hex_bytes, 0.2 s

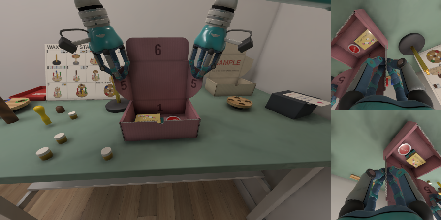R 108 79 370, -16 97 19, -98 -18 4, 0, tips 0 -6 123, 7 0 123, 0 7 123, -7 0 122. L -146 81 359, 13 97 20, -97 17 -20, 1, tips 0 6 122, 8 0 122, 0 -8 122, -6 0 123. Base. Head -3 30. Camera 1106, 0 50 87, 100 0 0

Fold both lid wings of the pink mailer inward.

82983F80384F7AE9B1FFF80080080080080080080080080080080080082F7C67FE7AA7B563BFFF80080B80F8008008008008008008028007F1800800800800800
